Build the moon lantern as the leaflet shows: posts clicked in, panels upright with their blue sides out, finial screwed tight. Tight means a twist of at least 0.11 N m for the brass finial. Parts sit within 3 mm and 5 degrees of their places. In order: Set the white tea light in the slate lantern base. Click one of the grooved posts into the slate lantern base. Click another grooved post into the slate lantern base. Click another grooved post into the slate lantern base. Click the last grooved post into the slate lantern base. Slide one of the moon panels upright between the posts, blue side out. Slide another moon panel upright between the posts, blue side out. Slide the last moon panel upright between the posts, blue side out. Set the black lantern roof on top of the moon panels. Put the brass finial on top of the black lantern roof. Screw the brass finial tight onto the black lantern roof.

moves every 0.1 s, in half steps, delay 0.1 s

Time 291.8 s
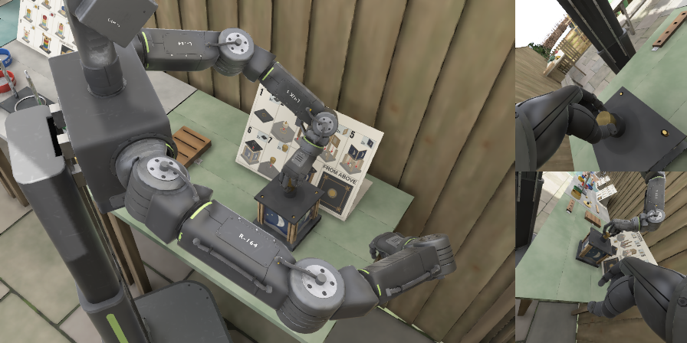C549 R573737392500600501456499590018t512517605i513561605m505536562r492533555l482533550e522672341 L526753462499600500571500570021t518476604i519442605m504443605r492465548l482466544e485674503

hold
Lt495487496i500509498m501506498
Lt499499500i500501500m500501500
Lt500501500i500499500m499499500
Lt500501500i500498500m500498500
L496498501t500501500i500497500m500498500
Lt500502500i500497500m500498500
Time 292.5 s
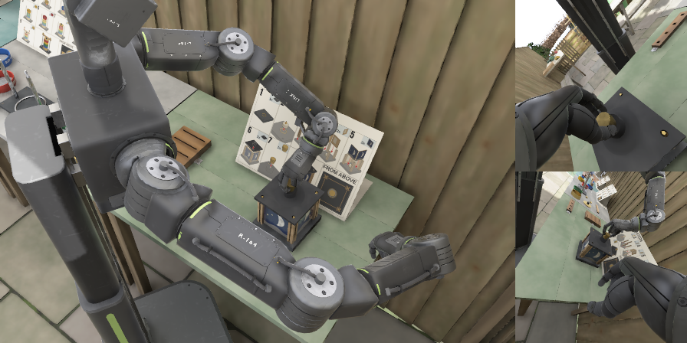C549 R572737392500600501456499590018t512517605i513561605m505536562r492533555l482533550e522672341 L526753463499600500572500570025t519478604i519440606m503441605r492465548l482466544e485674503

Lt498506500i500497500m501496500r500500502l500500501
Lt496505500r500501504l500501503
Lt495504500m502498500r500501503
Ll500501504
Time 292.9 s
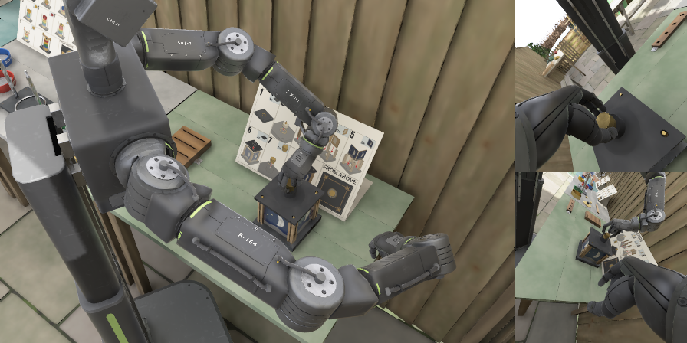C549 R572737392500600501456499590018t512517605i513561605m505536562r492533555l482533550e522672341 L526753462499600500572500570034t515484604i519437606m504437605r492466551l482467546e485674503

Lr500500502
Ll501500503
Lt499500500
Lr500500502
Ll500500501
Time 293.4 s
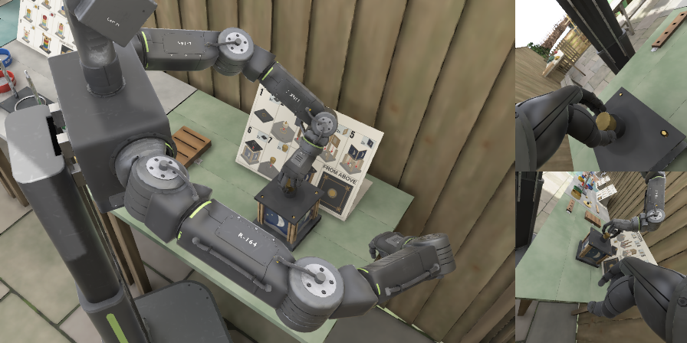C549 R572737392500600501456499590018t512517605i513561605m505536562r492533555l482533550e522672341 L526753462499600500572500570035t513484604i519436606m505437605r492466555l482467550e485674503

Li501500500r500500502
L496498501500496500500
L496498501500466500500
L497498501501428498500t500498500i500503500m500502500
L497498503501398498500t500495500i500506500m500505500
L496498505499390497500i500506500
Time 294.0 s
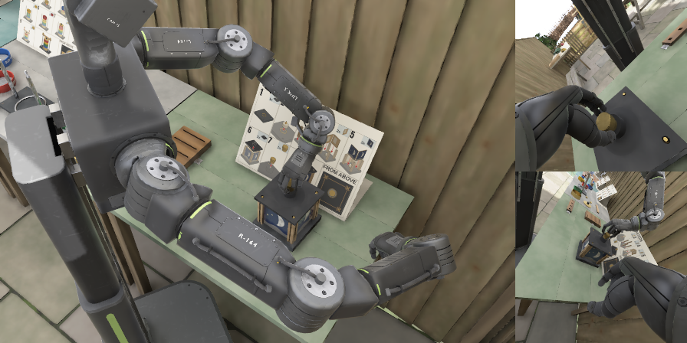C549 R573737392500600501456499590018t512517605i513561605m505536562r492533555l482533550e522672341 L526753462500600501553499585033t513483604i520438606m505438605r492466556l482467550e482672511

L495496503496418499500t500496500i500506500m500505500
L496496501496458499500t500496500i500501500m501500500
L498498499498504499500t500496500
L498498499500538500500t501492498i499506498m500505498r500500499l500500499
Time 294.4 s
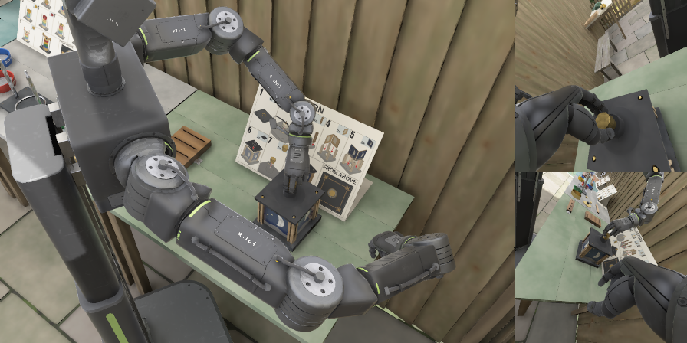C549 R572737392500600501456499590018t512517605i513561605m505536562r492533555l482533550e522672341 L526753463500600500514500599026t513479605i521442606m506439606r492466556l482467550e478670518

L498498499499556502500t502483495i498512497m499511497r500500498l500500498
L497498501499562502500t502475490i498516495m499515495r500500497l501500498
L497498501500560500500m499513495l501500498
L496498501500558500500t498475490i498516495r500500498l501500498
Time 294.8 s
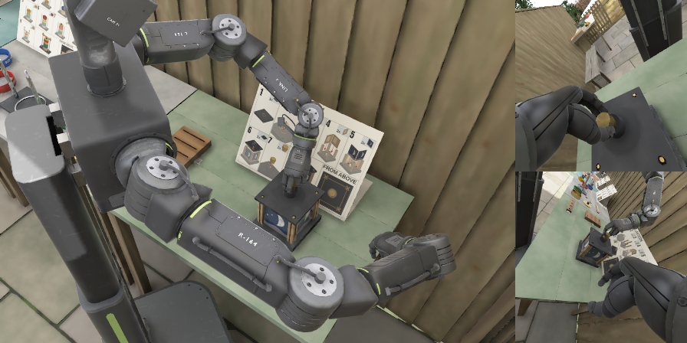C549 R573737392500600501456499590018t512517605i513561605m505536562r492533555l482533550e522672341 L526753462499600500543500591021t517477604i520444605m505443605r492466553l482467548e482673511

L497496501500554500500t496476491m500512495r500500498l500500498
L497496501500550500500t494477491r500500498l500500498
L495496503500534500500
L495498503t490477491r500500498l500500498
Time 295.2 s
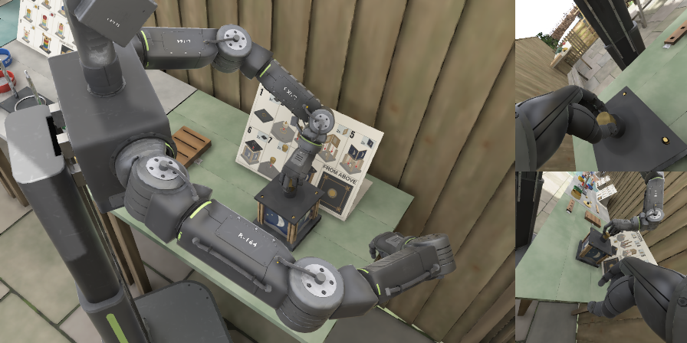C549 R572737392500600501456499590018t512517605i513561605m505536562r492533555l482533550e522672341 L526753462499600500568501573019t521476604i520444606m504444605r492466551l482467546e485675504

hold
L497498501
Lt489477491i498513496r500499498l500499499
hold
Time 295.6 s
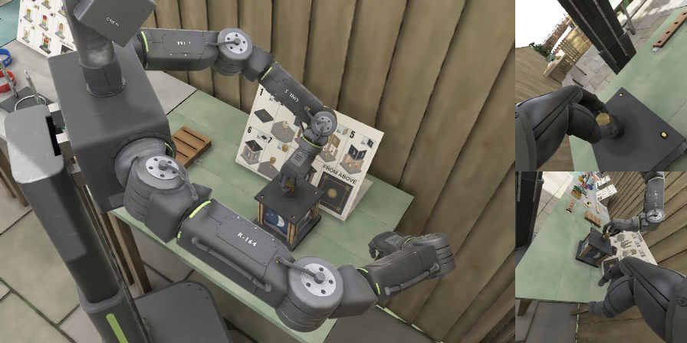C549 R572737392500600501456499590018t512517605i513561605m505536562r492533555l482533550e522672341 L525753463499600500571501570018t519476604i521446605m504443605r492466548l482466544e485675503

L498498499501502498500t495487496i499507498m501507498r500500499
Lt500499500i500501500m500501500r500501501l500501501
Lt500501500i500499500m500499500
Lt499501500i500499500m500499500
Lt499502500i499498500m500498500
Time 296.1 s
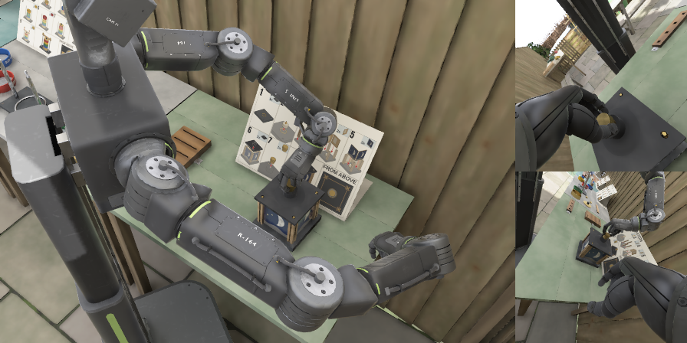C549 R572737392500600501456499590018t512517605i513561605m505536562r492533555l482533550e522672341 L526753462500600500572500570023t521478604i521443606m504441605r492467549l482467545e485674503

L497498501t499502500i499498500m500498500
Lt496507500i499493499m500493500r500500502l500500501
Lt494507500i499492499m501494500l500500502
Lt494505500i500494499m501497500r499499504l501500502
Li500499500m501501500
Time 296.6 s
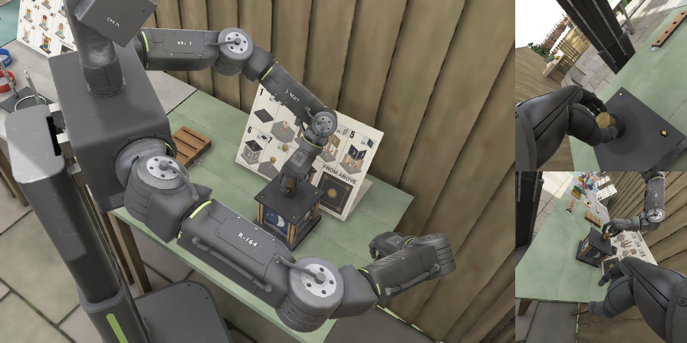C549 R572737392500600501456499590018t512517605i513561605m505536562r492533555l482533550e522672341 L526753462500600500572500570036t516484604i520436605m504435605r492467551l482467546e485674503

L496490501t497495500i500504500m501505500r500500504l500500504
L496472501m501505500r500500503l500500503
L487452506t499505500i500496500m501495500l500500501
L469436517l500500501
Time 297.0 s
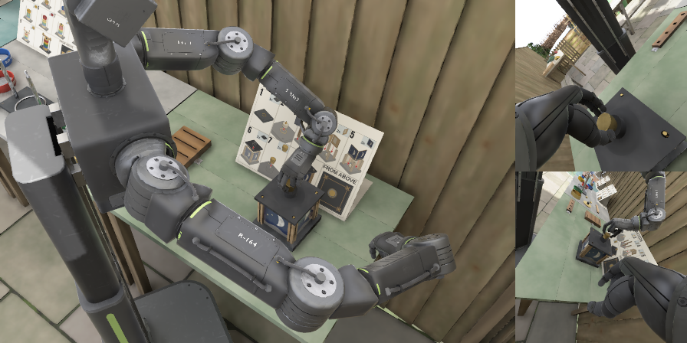C549 R572737392500600501456499590018t512517605i513561605m505536562r492533555l482533550e522672341 L526750462500600500572500570029t512481604i520439605m505439605r492466555l482468550e485672505

L444428529t500506500i500496500m500495500
L416428543t500507500i500494500m500494500
Re503502505 L400434551t500504500i500496500m500497500e447430594
L401442549t500507500i500493500m500494500
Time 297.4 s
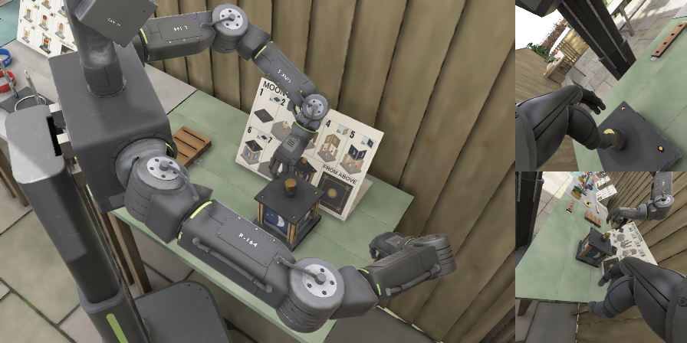C549 R572737392500600501456499590018t512517605i513561605m505536562r492533555l482533550e522672341 L516739467501600501572499570046t512490604i520431605m506431605r492466556l482468550e478660521

L416452541t500503500i500498500m500498500
L437464531t500505500i500496500m500495500
L457478521
L475488511
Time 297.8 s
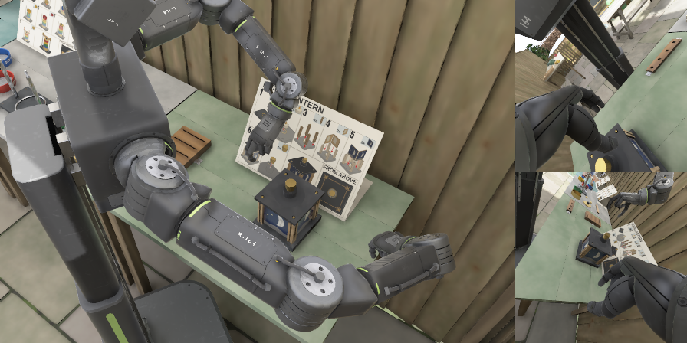C549 R572737392500600501456499590018t512517605i513561605m505536562r492533555l482533550e522672341 L503731474501600500572499570056t512495604i520426605m506426605r492466556l482468550e470653530

hold
L495498503
hold
hold
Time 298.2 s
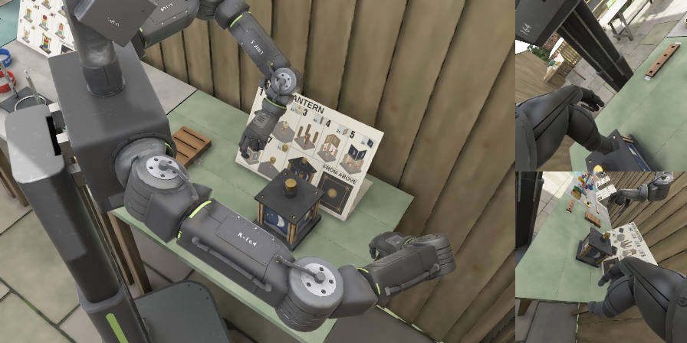C549 R572737392500600501456499590018t512517605i513561605m505536562r492533555l482533550e522672341 L501730475500600500572500570060t512497604i520425605m506424605r492466556l482468550e470652531

hold
hold
hold
hold
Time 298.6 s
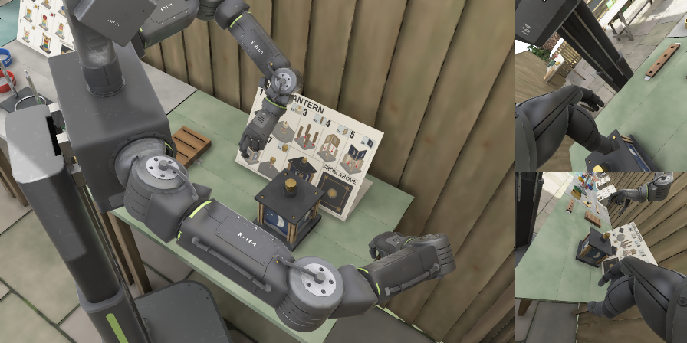C549 R572737392500600501456499590018t512517605i513561605m505536562r492533555l482533550e522672341 L501730475500600500572500570060t512497604i520425605m506424605r492466556l482468550e470652531

hold
